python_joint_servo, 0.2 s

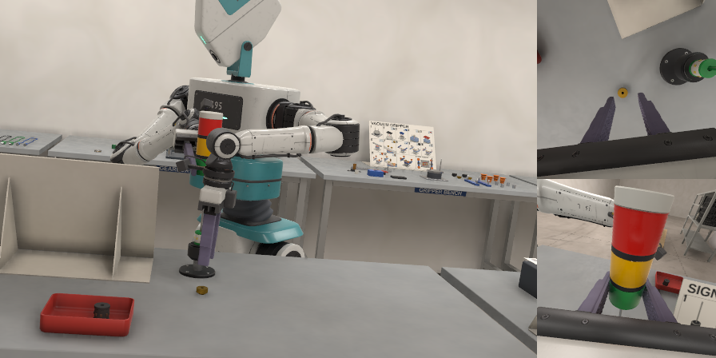R joints 55 -6 -68 107 18 -63 37, 423 276 261, 50 79 -34, 85 -53 0, 54. L joints 90 61 -96 87 -87 82 -29, 498 378 86, 1 -6 -100, -81 -59 2, 45. Torso joints 353. Base. Camera 1518 1425 514, -74 -65 -16, -67 74 11
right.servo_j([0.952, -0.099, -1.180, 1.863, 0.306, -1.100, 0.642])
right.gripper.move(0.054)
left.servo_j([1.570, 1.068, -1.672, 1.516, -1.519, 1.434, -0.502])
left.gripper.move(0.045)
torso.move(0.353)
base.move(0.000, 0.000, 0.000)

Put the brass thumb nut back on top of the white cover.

right.servo_j([0.906, -0.088, -1.212, 1.841, 0.257, -1.044, 0.647])
right.gripper.move(0.044)
left.servo_j([1.531, 1.018, -1.692, 1.475, -1.581, 1.414, -0.459])
torso.move(0.354)
